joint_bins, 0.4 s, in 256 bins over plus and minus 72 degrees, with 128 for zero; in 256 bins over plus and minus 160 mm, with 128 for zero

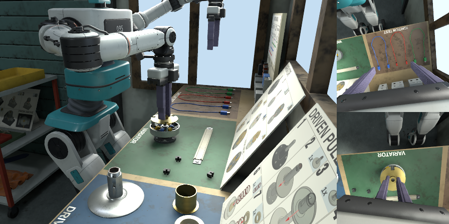R joints 87 42 -86 118 -91 93 -94, 386 -150 892, 1 0 -100, 18 98 0, 25. L joints 129 50 -110 91 -66 100 -142, 460 300 1081, 0 0 -100, 0 100 0, 128. Torso joints 324. Base. Camera 680 -951 1217, -31 89 -35, 94 33 0

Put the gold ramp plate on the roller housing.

127 128 127 127 127 127 128 0 128 128 128 128 128 128 128 255 128 128 128 128
